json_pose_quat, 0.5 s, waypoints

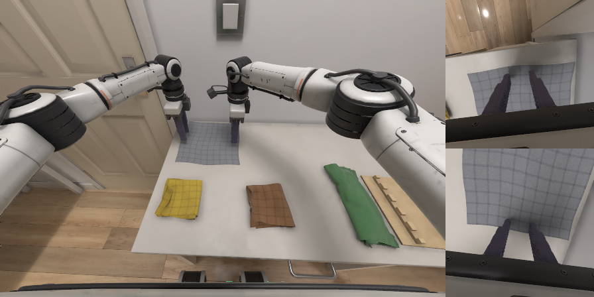R 601 -46 835, 0 0 -100, 100 -3 0, 40. L 614 162 835, 0 0 -100, 100 -3 0, 40. Base. Head 0 48. Camera 149 0 1260, 67 0 -74, 0 -100 0
{"right": {"position": [0.601, -0.046, 0.835], "rotation": [0.001, 0.718, 0.696, 0.002], "gripper": 0.040}, "left": {"position": [0.614, 0.162, 0.835], "rotation": [0.002, -0.718, -0.696, 0.001], "gripper": 0.040}, "base": [0.000, 0.000, 0.000], "head": [0.002, 0.839]}

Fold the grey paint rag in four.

{"right": {"position": [0.603, -0.047, 0.814]}, "left": {"position": [0.614, 0.162, 0.815], "rotation": [-0.001, -0.721, -0.693, -0.003]}}
